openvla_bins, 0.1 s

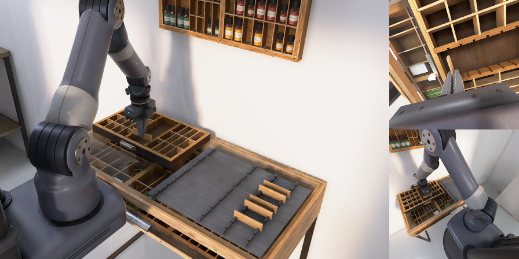R -193 12 1380, -2 86 50, 61 -39 69, 3. Base. Camera 780, 3 -86 -51

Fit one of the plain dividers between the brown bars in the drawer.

126 128 131 128 128 128 0 128 128 128
